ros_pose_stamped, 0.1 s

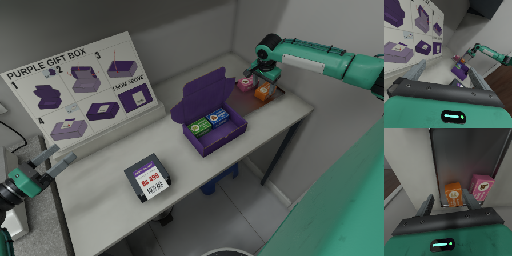R 487 -647 999, -1 -20 -98, 100 -4 0, 74. L 657 113 1124, 25 -97 -7, -89 -26 38, 110. Base. Camera 170 35 1616, 47 -39 -79, -68 -73 -4
right_pose: {position: {x: 0.4869, y: -0.6474, z: 0.9986}, orientation: {x: 0.717, y: 0.689, z: -0.074, w: 0.068}}
right_gripper: {position: 0.0738}
left_pose: {position: {x: 0.6569, y: 0.1125, z: 1.1239}, orientation: {x: 0.654, y: -0.329, z: 0.447, w: 0.514}}
left_gripper: {position: 0.1100}
base: {forward: 0.0000, left: 0.0000, turn_left: 0.000}

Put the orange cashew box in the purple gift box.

right_pose: {position: {x: 0.4981, y: -0.6936, z: 0.9900}, orientation: {x: 0.707, y: 0.693, z: -0.102, w: 0.096}}
left_pose: {position: {x: 0.6567, y: 0.1126, z: 1.1239}, orientation: {x: 0.654, y: -0.329, z: 0.448, w: 0.514}}
base: {forward: 0.0001, left: 0.0001, turn_left: 0.000}
